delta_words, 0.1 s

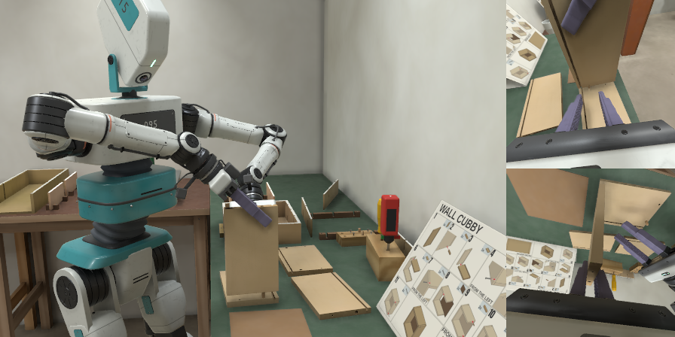R 20 358 1169, 70 70 11, -16 0 99, 15. L 2 486 1254, 7 65 -76, -100 0 -9, 40. Base. Camera 577, 0 20 98, 100 2 0

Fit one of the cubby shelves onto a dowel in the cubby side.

R down 3 tipaway 0 close 15 L right 0
